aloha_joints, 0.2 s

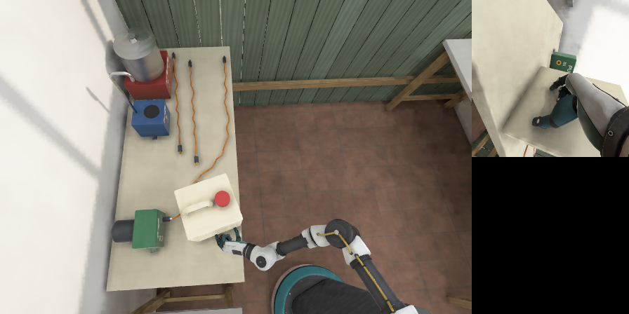R joints -36 65 86 -26 -42 52, 314 -690 895, -6 -84 -53, 100 -8 1, 51, tips 26 1 125, 17 90 126, 6 44 70, -10 41 62, -22 40 56. Torso joints 396. Base. Camera 316 -626 2021, -18 -31 -93, -89 46 2
[-0.625, 1.136, 1.501, -0.456, -0.741, 0.901, 0.53, 0.026, 0.001, 0.125, 0.017, 0.090, 0.126, 0.006, 0.044, 0.070, -0.010, 0.041, 0.062, -0.022, 0.040, 0.056, 0.396, 0.000, 0.000, 0.000]

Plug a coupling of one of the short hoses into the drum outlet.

[-0.724, 1.231, 1.364, -0.599, -0.609, 1.147, 0.54, 0.015, 0.001, 0.125, 0.015, 0.092, 0.126, 0.007, 0.044, 0.071, -0.010, 0.041, 0.064, -0.021, 0.040, 0.057, 0.396, 0.000, 0.000, 0.000]
